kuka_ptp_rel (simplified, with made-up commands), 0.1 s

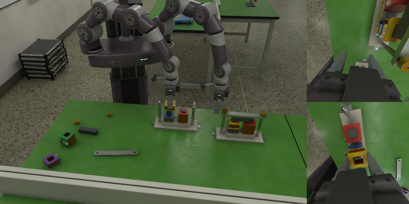R joints -54 42 40 63 0 35 -18, 330 180 151, 0 0 -100, 95 -32 0, 54. L joints 38 37 47 76 -1 20 30, 362 425 111, -1 0 -100, 92 -40 -1, 67. Torso joints 867. Base. Camera 1422 -86 948, -81 13 -58, 17 98 -2

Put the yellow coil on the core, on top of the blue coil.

R: PTP_REL {A1 -0.12, A2 -0.25, A3 0.28, A4 0.35, A5 0.00, A6 -0.38, A7 0.12}
R: GRIP(43.3)
